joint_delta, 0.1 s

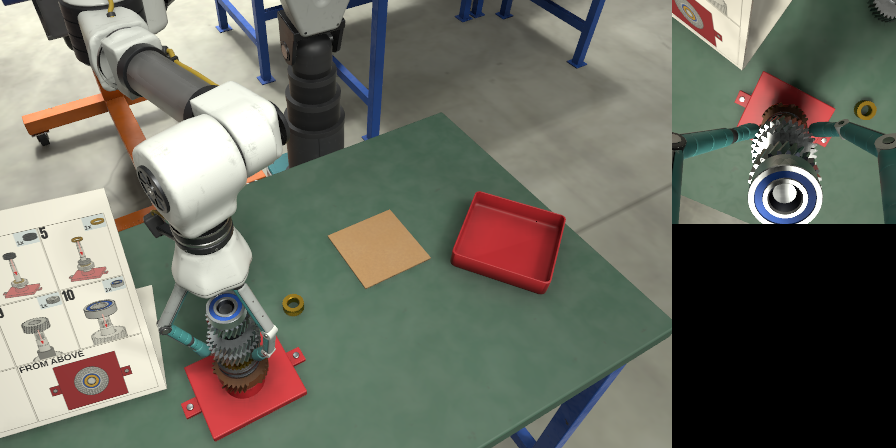R joints 108 45 -95 61 95 -95 -73, 724 -456 125, 0 0 -100, 1 100 0, 61, tips 0 -36 199, 32 18 200, -33 19 199. Torso joints 247. Base. Camera 1122 -508 765, -59 30 -75, 46 89 -1

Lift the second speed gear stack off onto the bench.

R510497503497501488500485t500520495i473484492m527484492 B500500500
